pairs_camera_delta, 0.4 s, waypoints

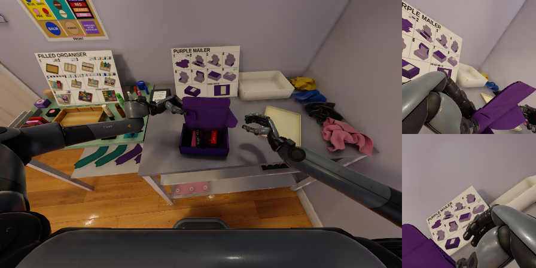R 199 -49 578, -89 -22 41, 39 -82 41, 31, tips 17 23 124, 26 71 124, 6 70 124, -15 70 121. L -63 -109 609, 90 44 6, -35 79 -51, 0, tips 16 -30 123, 23 -47 124, 6 -48 124, -13 -47 120. Base. Head 0 53. Camera 591, 0 -61 -79

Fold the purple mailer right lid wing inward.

R: position x=+11 y=-13 z=+7 rotation rx=-0.4 ry=-3.9 rz=-8.8 grip=+1 thumb thumb_x=+0 thumb_y=-1 thumb_z=+0 index index_x=+0 index_y=+0 index_z=+0 ring ring_x=+0 ring_y=+0 ring_z=+0 | L: position x=+0 y=+2 z=+2 rotation rx=-0.3 ry=-0.3 rz=+0.4 grip=-1 thumb thumb_x=+6 thumb_y=-39 thumb_z=-20 index index_x=-1 index_y=+16 index_z=-8 middle middle_x=+0 middle_y=+15 middle_z=-9 ring ring_x=+0 ring_y=+6 ring_z=-3 | base forward=+0 left=+0 turn_left=+0.0
